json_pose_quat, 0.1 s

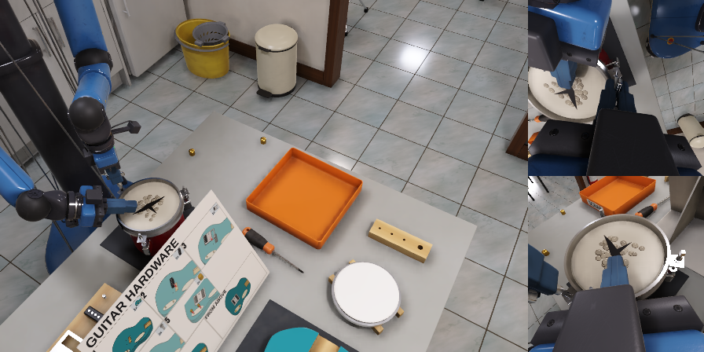R 558 70 154, 27 86 -44, 95 -30 0, 0. L 478 75 192, 0 0 -100, -98 21 0, 8. Base. Camera 1319 -9 1100, -53 34 -78, 57 82 -3
{"right": {"position": [0.558, 0.070, 0.154], "rotation": [0.312, -0.684, -0.501, -0.428], "gripper": 0.000}, "left": {"position": [0.478, 0.075, 0.192], "rotation": [0.001, 0.629, -0.777, 0.000], "gripper": 0.008}, "base": [0.000, 0.000, 0.000]}

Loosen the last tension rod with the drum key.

{"right": {"position": [0.558, 0.070, 0.148], "rotation": [0.311, -0.688, -0.502, -0.421]}, "left": {"position": [0.479, 0.075, 0.190], "rotation": [0.001, 0.474, -0.881, 0.000], "gripper": 0.000}}
